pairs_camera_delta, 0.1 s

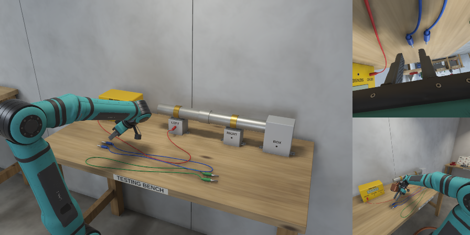R -306 88 1491, -65 52 56, -40 39 -83, 29. Camera 761, -1 -91 -42

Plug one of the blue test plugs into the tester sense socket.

position x=-16 y=+20 z=+17 rotation rx=+0.0 ry=-0.3 rz=-0.1
